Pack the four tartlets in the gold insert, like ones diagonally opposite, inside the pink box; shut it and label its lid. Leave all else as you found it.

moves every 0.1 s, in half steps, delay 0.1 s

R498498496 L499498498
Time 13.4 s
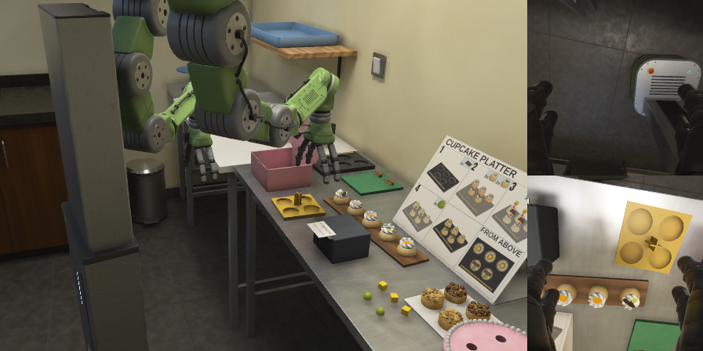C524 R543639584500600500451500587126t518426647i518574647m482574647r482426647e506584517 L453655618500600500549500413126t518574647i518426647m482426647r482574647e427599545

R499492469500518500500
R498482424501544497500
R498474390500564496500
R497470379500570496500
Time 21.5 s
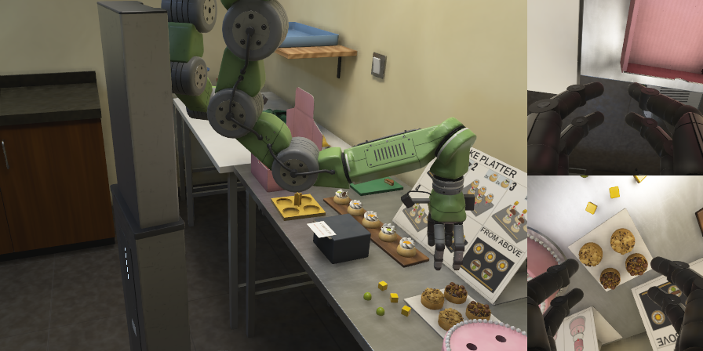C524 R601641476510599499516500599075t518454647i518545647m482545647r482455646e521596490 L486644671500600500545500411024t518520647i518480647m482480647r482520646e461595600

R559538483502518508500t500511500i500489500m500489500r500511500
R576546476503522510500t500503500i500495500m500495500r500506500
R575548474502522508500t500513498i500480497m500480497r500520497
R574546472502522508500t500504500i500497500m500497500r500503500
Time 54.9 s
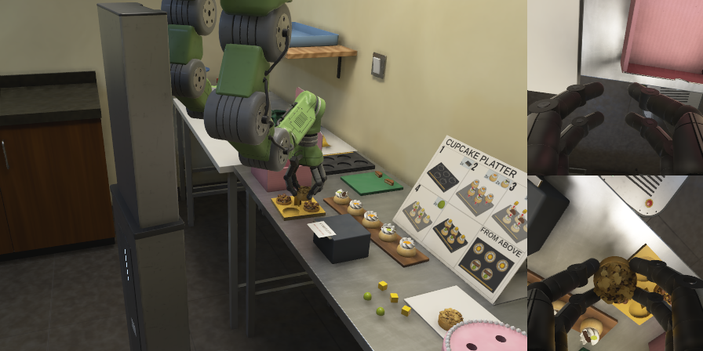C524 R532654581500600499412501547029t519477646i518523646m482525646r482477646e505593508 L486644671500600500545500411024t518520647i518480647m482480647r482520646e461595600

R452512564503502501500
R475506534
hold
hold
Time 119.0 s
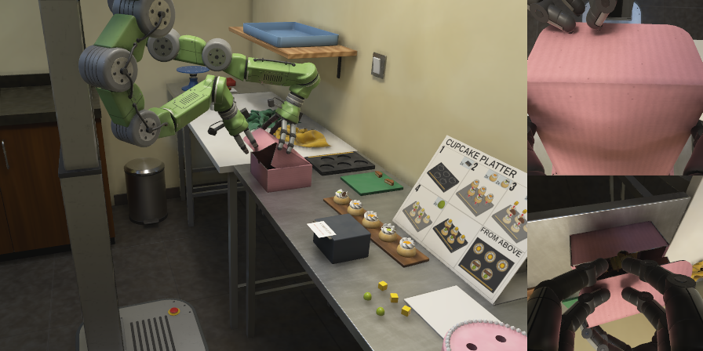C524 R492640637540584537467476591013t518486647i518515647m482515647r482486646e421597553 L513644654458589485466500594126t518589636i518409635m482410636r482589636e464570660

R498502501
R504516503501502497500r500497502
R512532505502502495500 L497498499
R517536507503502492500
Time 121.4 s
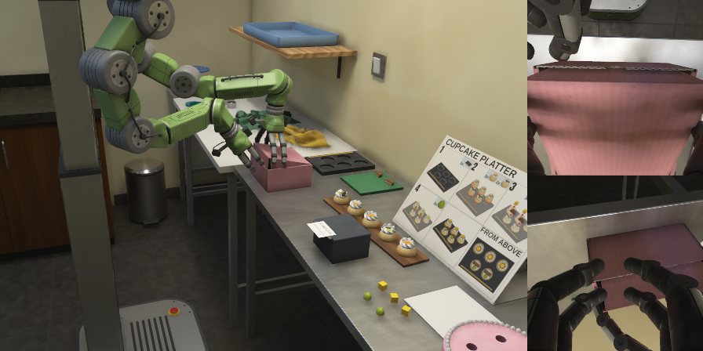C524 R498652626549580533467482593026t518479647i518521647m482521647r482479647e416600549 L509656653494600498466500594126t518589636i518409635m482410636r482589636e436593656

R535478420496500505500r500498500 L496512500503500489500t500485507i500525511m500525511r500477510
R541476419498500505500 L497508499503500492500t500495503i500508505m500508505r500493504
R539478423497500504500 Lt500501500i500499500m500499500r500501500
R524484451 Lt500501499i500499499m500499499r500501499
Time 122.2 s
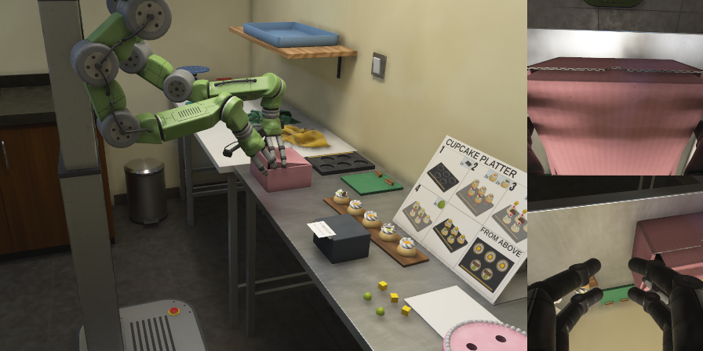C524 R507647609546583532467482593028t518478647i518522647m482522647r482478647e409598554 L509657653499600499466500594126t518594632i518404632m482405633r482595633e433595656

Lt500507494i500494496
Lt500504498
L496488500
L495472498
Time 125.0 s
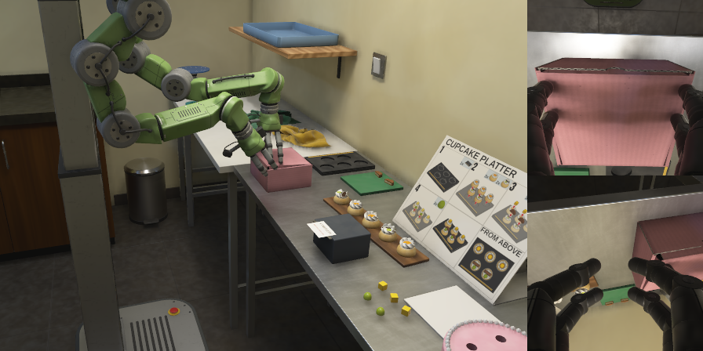C524 R507647609546583532467482593028t518478647i518522647m482522647r482478647e409598554 L508654652500600500466500594126t518574647i518427647m482426647r482574647e431595656

L497516499i500499500
hold
hold
L498500501
hold
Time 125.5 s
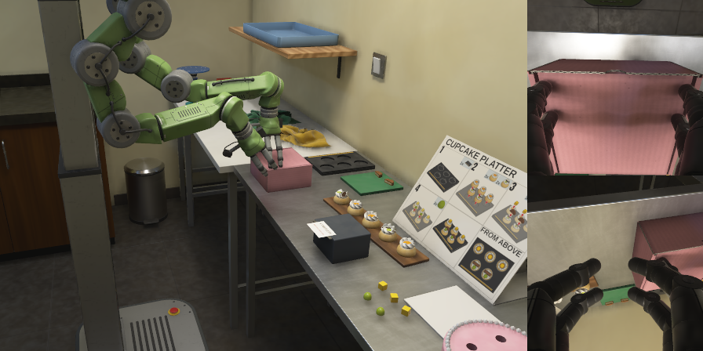C524 R507647609546583532467482593028t518478647i518522647m482522647r482478647e409598554 L508656652500600500466500594126t518574647i518425647m482426647r482574647e431595656

R522496495504504500500 L496488502
R565492486512512501500 L494466501
R599488482519518501500 L479454507
R610488478521522500500 L449464520
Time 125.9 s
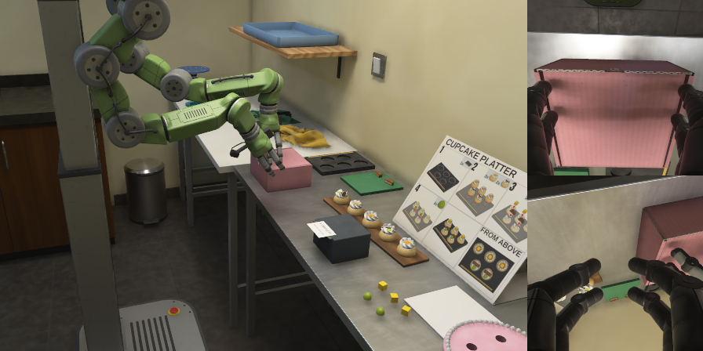C524 R522646607549580536475473593028t518478647i518522647m482522647r482478647e416600559 L505650653500600500466500594126t518574647i518425647m482426647r482574647e429594656

R612486477521522500500 L421480530
R608486477519522501500 L403490535
R604486474519522501500e551500511 L396494539e408518506
R600488470520522499500 L394496540
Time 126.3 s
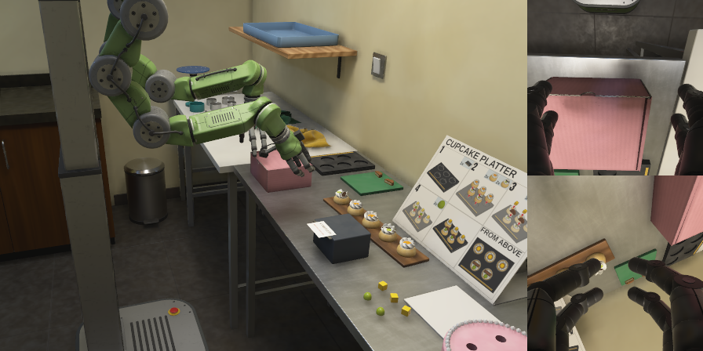C524 R541644602553576539488462592028t518478647i518522647m482522647r482478647e432601565 L489648660501600500466501594126t518574647i518425647m482426647r482574647e412597658

R590488461521520500500 L417496530
R578488450521522500500 L457498516
R559492440519522501500 L487500505
R545494431519522501500
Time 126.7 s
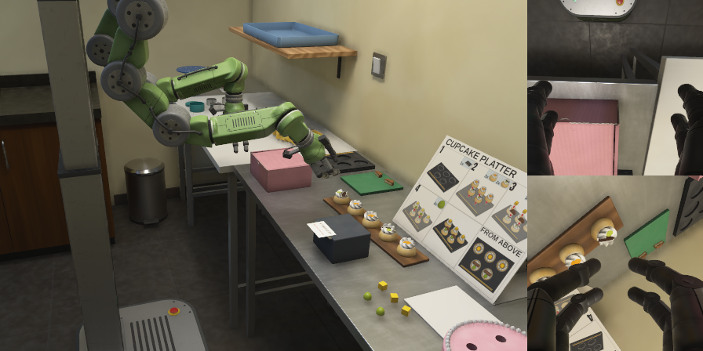C524 R558642593558570541501449586028t518478647i518522647m482522647r482478647e445600564 L478647664500600500466501594126t518574647i518425647m482426647r482574647e402598658

R530492428521522500500
R514494427521522500500
R500496428521522500500
R494496424521524500500
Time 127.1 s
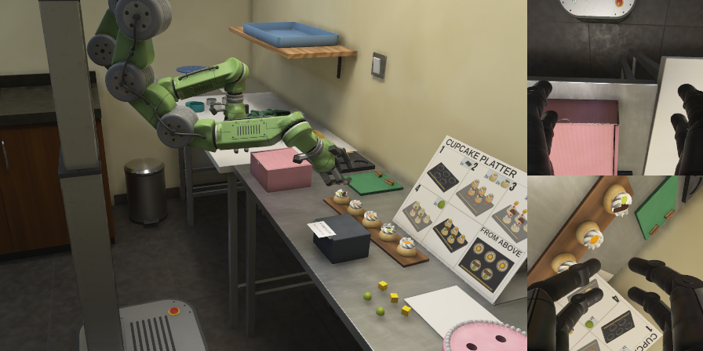C524 R563640578564565542514437576028t518478647i518522647m482522647r482478647e446601562 L478647664500600500466500594126t518574647i518425647m482426647r482574647e402598658

R487496421521524500500
R482498415521522500500
R474500408522522502500 L500500500
R466500402522522502500
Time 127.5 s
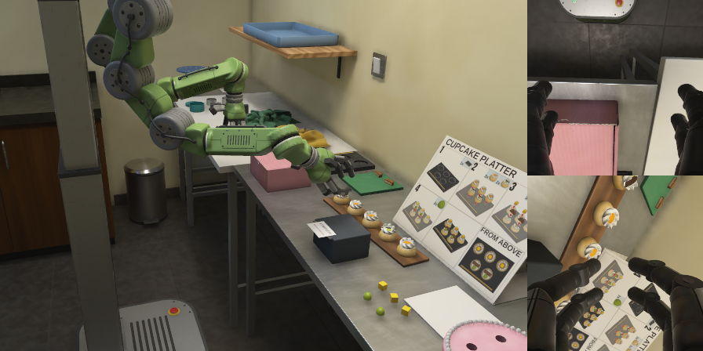C524 R559640560570559541526426562028t518478647i518522647m482522647r482478647e443601559 L478647664500600500466500594126t518574647i518425647m482426647r482574647e403598658

R460498399521522500500
R457498396521522500500
R456500395521522500500
R455500393522522502500
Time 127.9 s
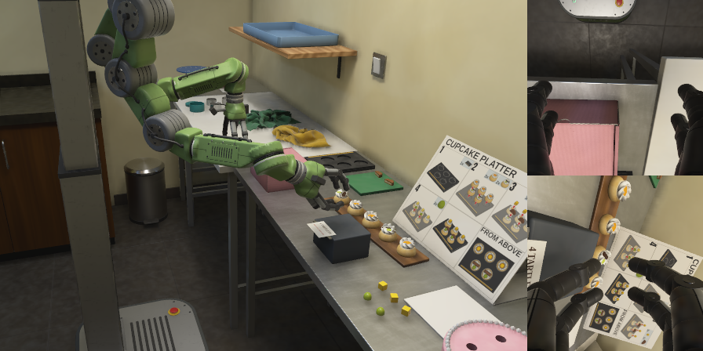C524 R551640539575553538535418546028t518478647i518522647m482522647r482478647e440602557 L478647664500600500466500594126t518574647i518425647m482426647r482574647e403598658

R455500393522522502500
R455500393522524502500
R456502395521524500500
R456500395521522500500
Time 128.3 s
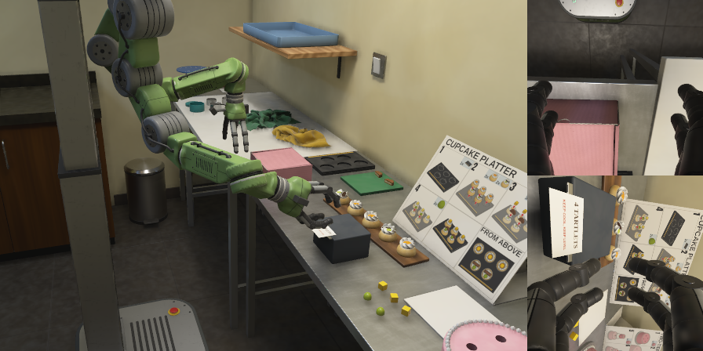C524 R542640517581549533542413526028t518478647i518522647m482522647r482478647e440601552 L479647664500600500466500594126t518574647i518425647m482426647r482574647e403598658

R463498418516518501500
R479496457
hold
hold
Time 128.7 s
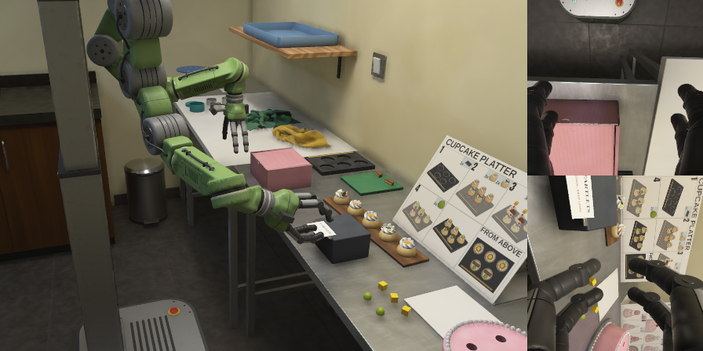C524 R538640505583546531543411516028t518478647i518522647m482522647r482478647e441601548 L478647663500600500466500594126t518574647i518425647m482426647r482574647e403598658

hold
hold
hold
R496498502 L498500501
hold
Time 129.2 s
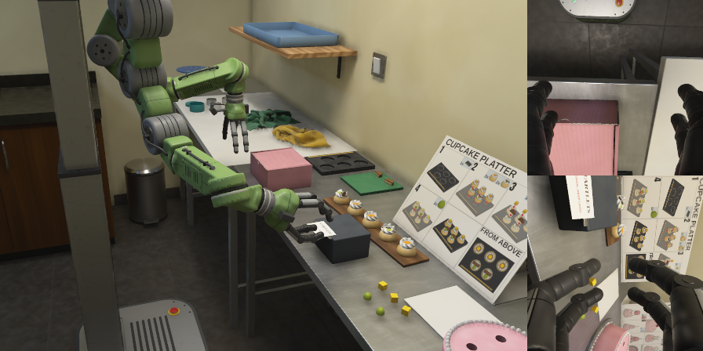C524 R538640506583547530544412516028t518478647i518522647m482522647r482478647e441601548 L478647664500600500466500594126t518574647i518425647m482426647r482574647e403598658

hold
hold
B498504500
B494515500
R497496504500500500500 B488531500
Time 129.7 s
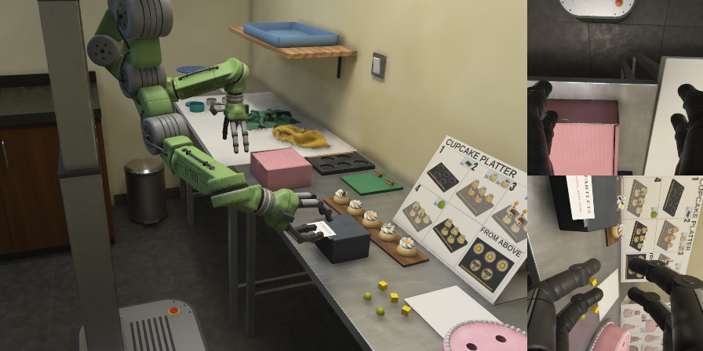C524 R538641506583547531544412516028t518478647i518522647m482522647r482478647e439601550 L478648664500600500466500594126t518574647i518425647m482426647r482574647e401598659

L491498509 B483543500
B481548500
B482545500
B486535499
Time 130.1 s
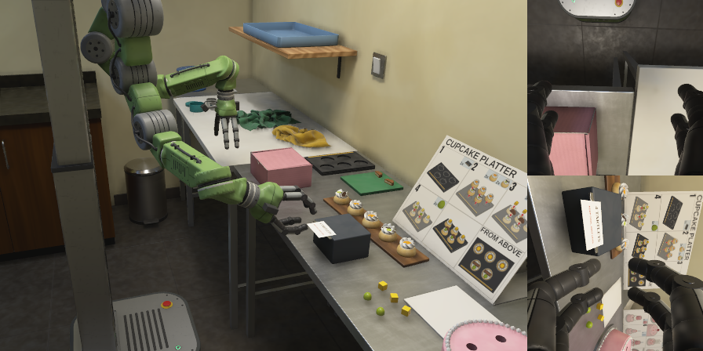C524 R525639521583547530544412517028t518478647i518522647m482522647r482478647e426601565 L465647679500600500466500594126t518574647i518425647m482426647r482574647e388598674

B492519499
R511512483
hold
hold
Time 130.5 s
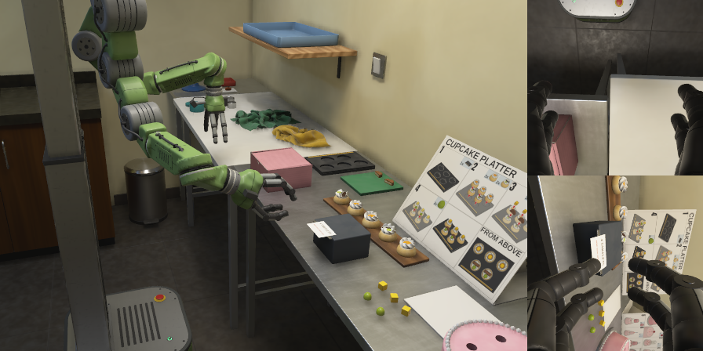C524 R519639526583546530543411516028t518478647i518522647m482522647r482478647e423601568 L460647685500600500466501594126t518574647i518425647m482426647r482574647e385598678

hold
hold
L488500511499500498500
hold
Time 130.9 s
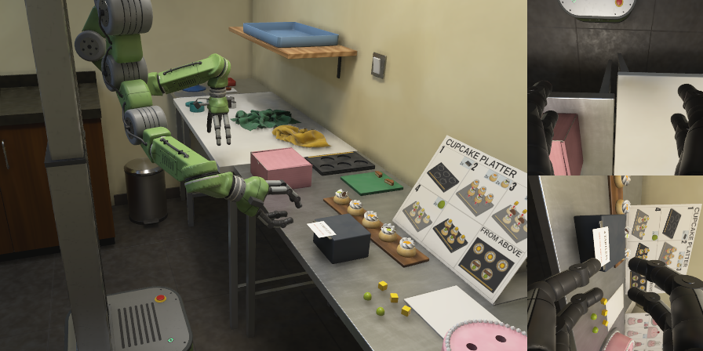C524 R520640525583547530544412516028t518478647i518522647m482522647r482478647e422601569 L461647684500600500466500594126t518574647i518425647m482426647r482574647e385598678

hold
hold
L503498496
R505506502
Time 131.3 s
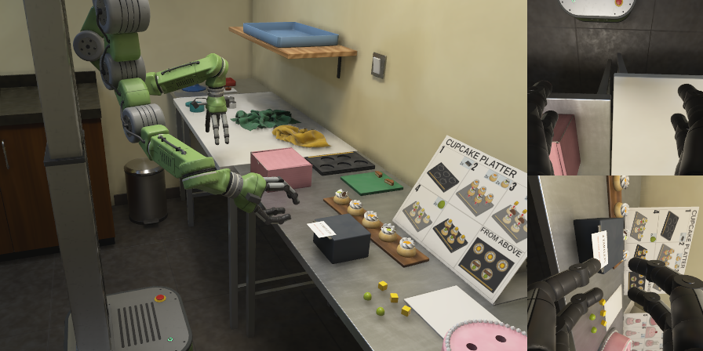C524 R520640526583547530544412516028t518478647i518522647m482522647r482478647e423601568 L461648684500600500466500594126t518574647i518425647m482426647r482574647e385598678

R524522512 L496500502
R544540520
R555550523
R553552519
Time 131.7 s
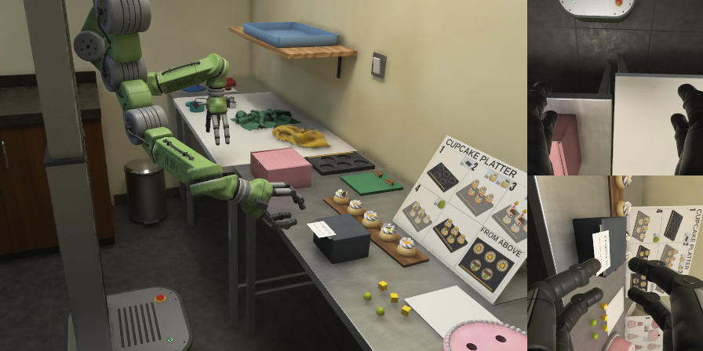C524 R527646528583547531544411516028t518478647i518522647m482522647r482478647e427602566 L461648684500600500466500594126t518574647i518425647m482426647r482574647e385598678

R541550514
R528546510
R520540508
R516530509
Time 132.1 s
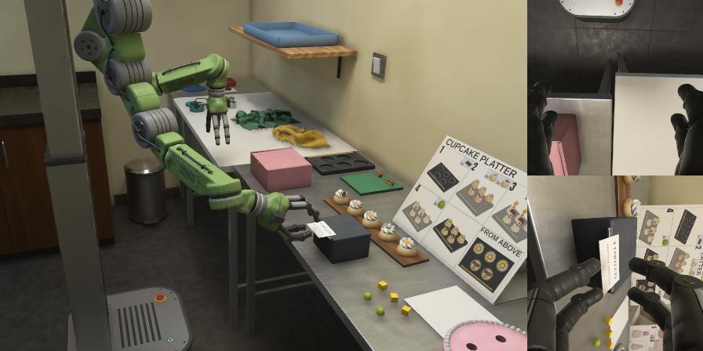C524 R536657531583547531544411516028t518478647i518522647m482522647r482478647e432602563 L461648684500600500466500594126t518574647i518425647m482426647r482574647e385598678

R519520510
R519512510
R514504506
R504500503501500502500
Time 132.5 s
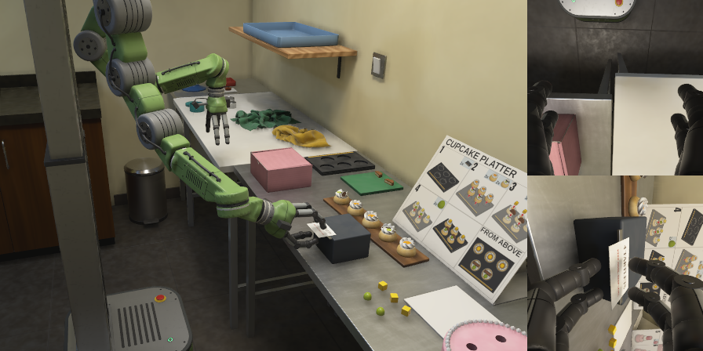C524 R539661532583547531544412516028t518478647i518522647m482522647r482478647e435602562 L461648684500600500466500594126t518574647i518425647m482426647r482574647e385598678

hold
Rt500504500i500496500m500496500r500504500
R496498502t500505500i500495500m500495500r500505500
Rt500505500i500495500m500495500r500505500
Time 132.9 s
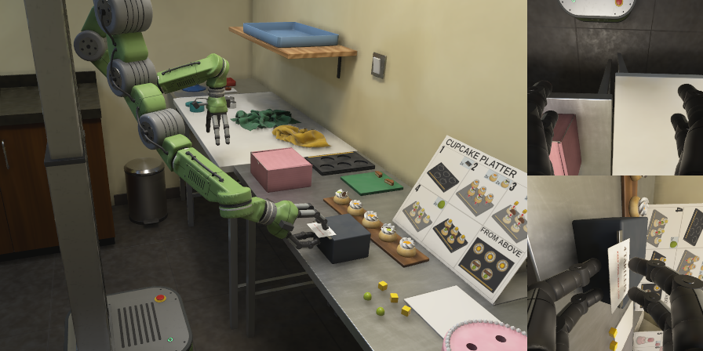C524 R540661532583547531544412516024t518480647i518520647m482520647r482480647e435602562 L461648684500600500466500594126t518574647i518425647m482426647r482574647e385598678

Rt500505500i500495500m500495500r500505500
Rt500505500i500495500m500495500r500505500
Rt500505500i500495500m500495500r500505500
Rt500505500i500495500m500495500r500505500
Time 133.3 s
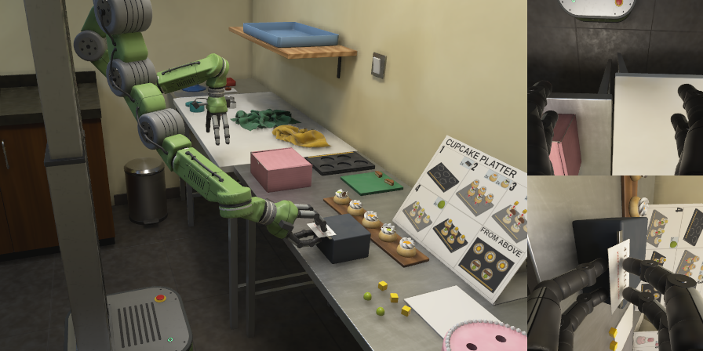C524 R540661532583547531544412516011t518487647i518514647m482514647r482486647e435602562 L461648684500600500466500594126t518574647i518425647m482426647r482574647e385598678

Rt500505500i500495500m500495500r500505500
Rt500505500i500495500m500495500r500505500
Rt500505500i500494500m500499500r500506500
Rt500501500i500497499m500497499r500502499
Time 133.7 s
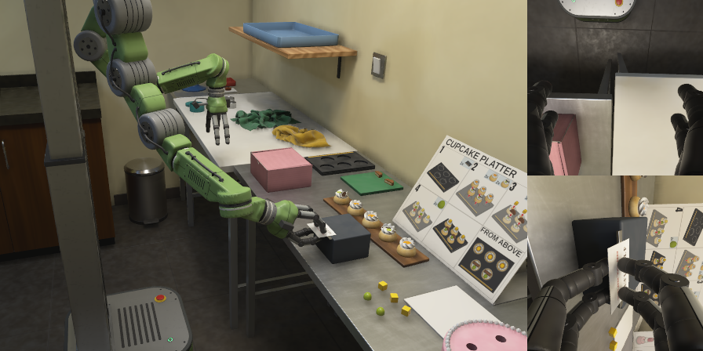C524 R540660532583547531544412516001t518493647i518510647m482510647r482492647e435602562 L461648684500600500466500594126t518574647i518425647m482426647r482574647e385598678

Rt500504498i500492496m500491496r500507497
Rt500504497i500491495m500490496r500507496
Rt500507497i500488495m500488495r500509496
Ri500487495m500487495r500509496
